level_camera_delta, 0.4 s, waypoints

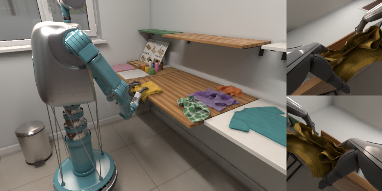R 0 560 1226, 64 26 73, 17 -97 20, 96, tips 15 -12 123, 21 106 124, 4 106 125. L -58 557 1335, 96 26 13, -26 97 -4, 96, tips 15 12 123, 21 -106 124, 4 -106 126. Base. Camera 1328, -1 41 91, 100 2 0

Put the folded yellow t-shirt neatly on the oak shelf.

R498497498500500500478t500516501i500484501m500484500 L497497499500500500476t500481501i500516501m500514500 B500500500
